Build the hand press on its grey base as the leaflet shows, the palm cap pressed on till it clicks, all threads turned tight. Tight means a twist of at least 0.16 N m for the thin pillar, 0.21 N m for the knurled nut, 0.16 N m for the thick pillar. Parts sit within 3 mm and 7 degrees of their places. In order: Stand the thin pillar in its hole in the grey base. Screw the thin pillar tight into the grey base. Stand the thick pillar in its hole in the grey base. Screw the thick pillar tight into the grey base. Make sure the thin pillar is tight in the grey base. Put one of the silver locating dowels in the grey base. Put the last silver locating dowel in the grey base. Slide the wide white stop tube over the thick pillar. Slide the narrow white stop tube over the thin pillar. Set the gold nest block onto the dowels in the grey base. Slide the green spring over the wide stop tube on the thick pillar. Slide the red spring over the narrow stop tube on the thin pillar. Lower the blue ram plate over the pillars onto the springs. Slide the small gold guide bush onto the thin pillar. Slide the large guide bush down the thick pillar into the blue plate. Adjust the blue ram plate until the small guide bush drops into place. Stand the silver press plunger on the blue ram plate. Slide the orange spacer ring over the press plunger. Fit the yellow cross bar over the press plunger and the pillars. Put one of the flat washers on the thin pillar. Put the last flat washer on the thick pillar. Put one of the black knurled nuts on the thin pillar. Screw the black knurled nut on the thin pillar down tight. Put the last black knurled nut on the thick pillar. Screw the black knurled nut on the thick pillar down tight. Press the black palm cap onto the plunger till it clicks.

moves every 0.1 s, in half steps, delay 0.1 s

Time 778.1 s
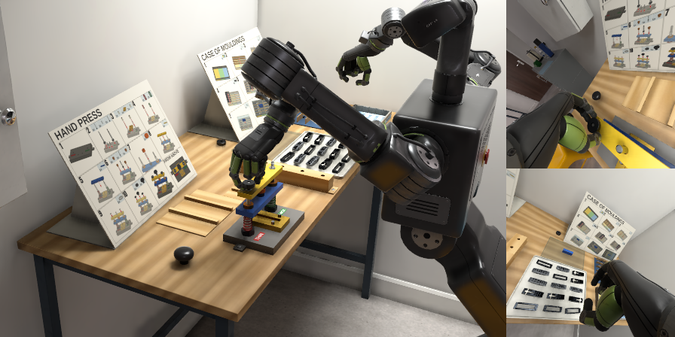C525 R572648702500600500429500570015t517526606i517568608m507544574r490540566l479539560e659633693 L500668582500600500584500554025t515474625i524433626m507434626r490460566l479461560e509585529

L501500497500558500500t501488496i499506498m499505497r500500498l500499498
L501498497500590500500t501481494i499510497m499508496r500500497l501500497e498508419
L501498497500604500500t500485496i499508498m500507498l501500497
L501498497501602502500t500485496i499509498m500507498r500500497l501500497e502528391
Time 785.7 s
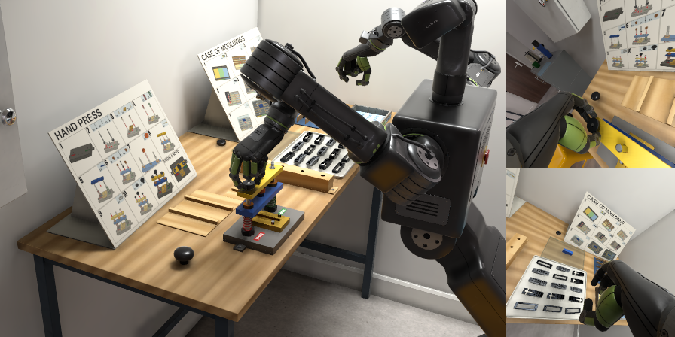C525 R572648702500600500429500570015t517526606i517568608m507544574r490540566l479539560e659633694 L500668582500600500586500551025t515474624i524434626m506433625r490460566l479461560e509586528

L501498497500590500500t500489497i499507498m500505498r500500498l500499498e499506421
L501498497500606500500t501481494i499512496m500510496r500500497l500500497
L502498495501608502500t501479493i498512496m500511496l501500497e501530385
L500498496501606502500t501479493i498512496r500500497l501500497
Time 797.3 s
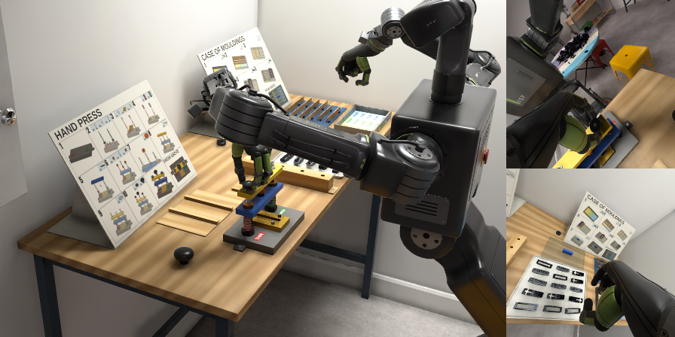C525 R572648703500600500429500570015t517526606i517568608m507544574r490540566l479539560e659633693 L501667583499600500414500551027t517474624i524433625m506432625r490457556l478459551e498608526

L498496492500388500500t499503500r500501504l500501503e505498416
L499498494500388500500t499502500r500502507l501502506e512496408
L500498496500388500500l500501503
L500500496500388500500r500500503l500500503e523510399
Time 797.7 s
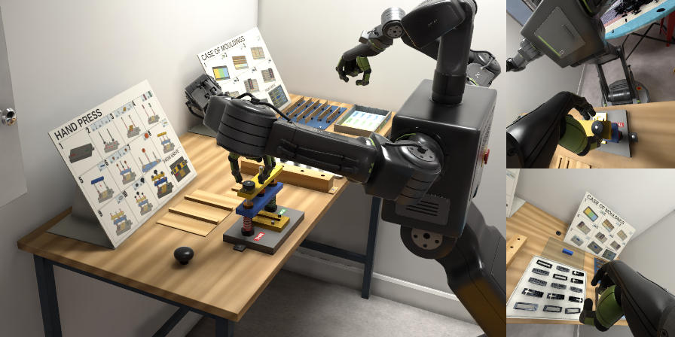C525 R571648702500600500429500570015t517526606i517568608m507544574r490540566l479539560e659633694 L501666583499600499404499472035t516478624i524428625m506428625r490459562l479460556e500607507

L503498496502390499500r500500502l500500502
L503498496502390499500r500500502e540484415
L502500495500394500500
L503500496501404502500r500501501l500500501e538472449
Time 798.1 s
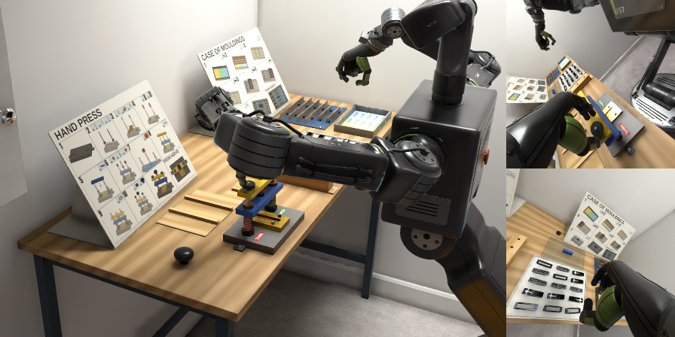C525 R572648702500600500429500570015t517526606i517568608m507544574r490540566l479539560e659633693 L501666583500600499455499411035t516478624i524428625m506428625r490459565l478460558e508605490

L504498498501414502500r500501501
L502498499501426502500e523474483
L502498499500436500500l501501501e510494489
L501500497502444499500e501506493
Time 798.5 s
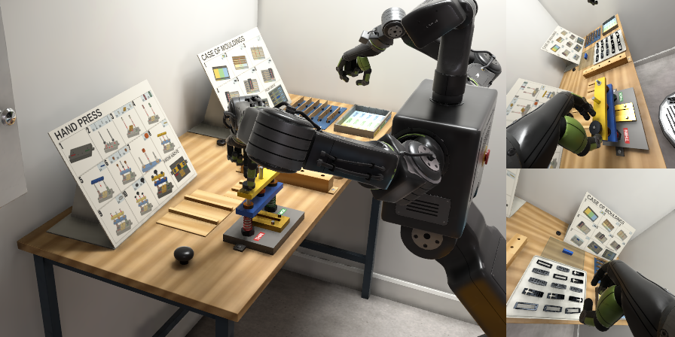C525 R572648702500600500429500570015t517526606i517568608m507544574r490540566l479539560e659633693 L502666583500600499513499401035t516478624i524428625m506428625r490460566l478460559e512600485

L499500498501448502500e499498503
L499498498500446500500
L500498500500440500500
L502498499500430500500
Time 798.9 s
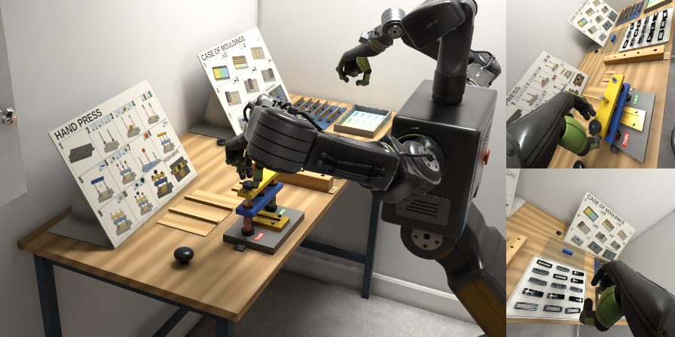C525 R572648702500600500429500570015t517526606i517568608m507544574r490540566l479539560e659633694 L502666582500600499551499414035t516478624i524428625m506428625r490460566l479461560e512598488

L502500499500420500500
L500500500503406501500e489448589
L498500501503394501500
L498498501500390500500e499448626
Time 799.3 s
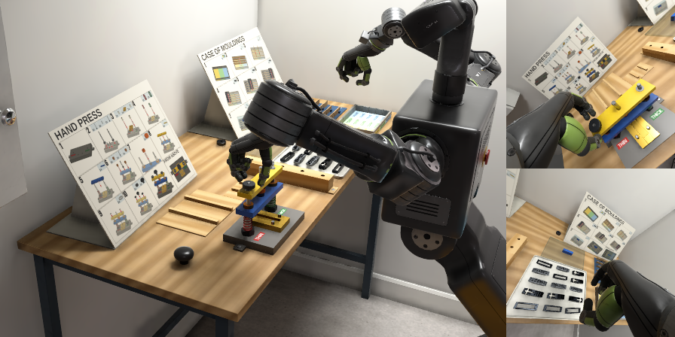C525 R572648702500600500429500570015t517526606i517568608m507544574r490540566l479539560e659632693 L502666583500600500592500460035t516478624i524428625m506428625r490460566l479461560e510588505

L499502498499388498500
L499510498500388500500
L501518497500394500500e500498604
L501514497499432498500e502500565
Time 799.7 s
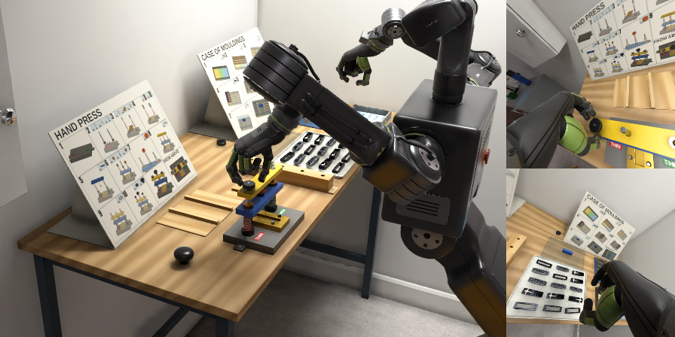C525 R572648702500600500429500570015t517526606i517568608m507544574r490540566l479539560e659633693 L501667583499600500592501539035t516478624i524428625m506428625r490460566l479461560e510584528

hold
L500500496500496500500
hold
hold
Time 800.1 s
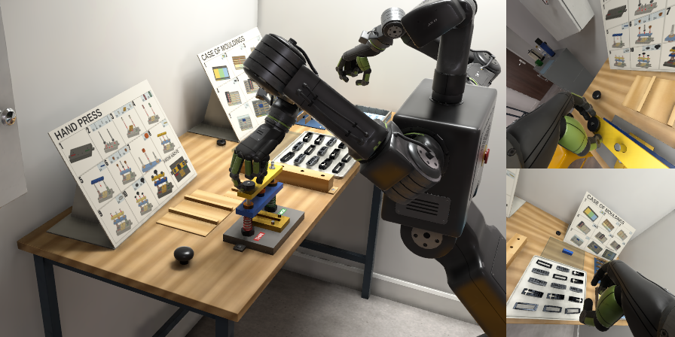C525 R572648702500600500429500570015t517526606i517568608m507544574r490540566l479539560e659632693 L501669583499600500582501557035t516478624i524428625m506428625r490460566l479461560e510584531

hold
L497500499501502497500t499496500i500505500m500505500
L496500497501504497500
L496500495502504499500t500496500m500505500
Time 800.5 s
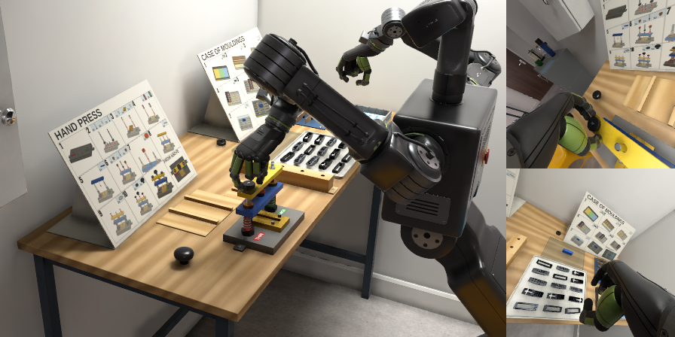C525 R572648702500600500429500570015t517526606i517568608m507544574r490540566l479539560e659632693 L501669583500600500583500556031t515477624i524430625m506430625r490460566l479461560e510584531

L498498496500506500500t500496500i500499500m500505500
L501498497500514500500i500499500m500505500
L502498499500528500500t500501500i500501500m500501500
L501498497500558500500t500495499i500505499m500503498r500500499l500500499
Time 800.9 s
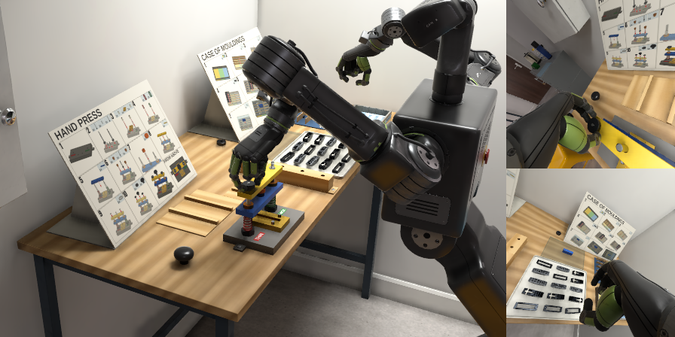C525 R572648702500600500429500570015t517526606i517568608m507544574r490540566l479539560e659632693 L501669582501600500587500549026t515473624i524431625m506434626r490460566l479461560e510584528

L499498498500590500500t501487497i499508499m500507497r500500497l500500497e498508419
L499498498503606501500t502481494i499510497m500509496l501500497
L502498499503608501500t501485496i499507498m500508497r500500497e501532383
L502498499500604500500t501483495i499508498m500508497r500500497l501499497
